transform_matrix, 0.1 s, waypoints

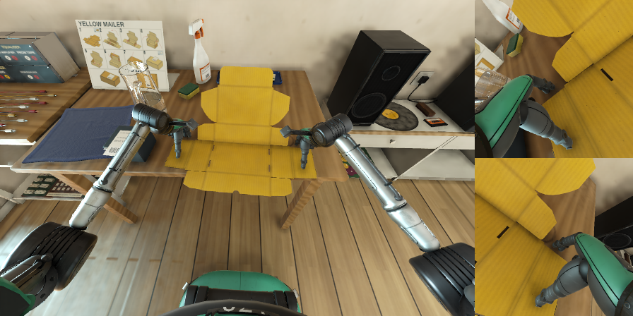R 555 -201 774, -6 -5 -100, 100 -5 -6, 96, tips 15 -9 124, 24 102 125, 6 103 125, -10 40 67, -21 39 60. L 582 236 772, -7 6 -100, -100 6 7, 96, tips 15 9 124, 24 -103 125, 6 -103 126, -10 -40 66, -21 -39 59. Base. Head 3 43. Camera 148 4 1261, 61 4 -79, 5 -100 -1
right matrix: 0.050 0.997 -0.065 0.555 0.997 -0.053 -0.047 -0.201 -0.051 -0.062 -0.997 0.774; gripper: 0.096; thumb: 0.015 -0.009 0.124; index: 0.024 0.102 0.125; middle: 0.006 0.103 0.125; ring: -0.010 0.040 0.067; little: -0.021 0.039 0.060
left matrix: -0.062 -0.996 -0.069 0.582 -0.997 0.058 0.057 0.236 -0.053 0.072 -0.996 0.772; gripper: 0.096; thumb: 0.015 0.009 0.124; index: 0.024 -0.103 0.125; middle: 0.006 -0.103 0.126; ring: -0.010 -0.040 0.066; little: -0.021 -0.039 0.059
base: 0.000 0.000 0.000
head: 0.050 0.757

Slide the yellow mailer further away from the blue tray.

right matrix: 0.050 0.997 -0.065 0.555 0.998 -0.053 -0.047 -0.201 -0.050 -0.062 -0.997 0.765; gripper: 0.095; index: 0.024 0.103 0.125; middle: 0.006 0.104 0.125; ring: -0.010 0.040 0.066; little: -0.021 0.039 0.059
left matrix: -0.062 -0.996 -0.070 0.583 -0.997 0.058 0.058 0.236 -0.054 0.073 -0.996 0.766; index: 0.024 -0.103 0.126; middle: 0.006 -0.102 0.126; ring: -0.010 -0.040 0.065; little: -0.021 -0.039 0.060
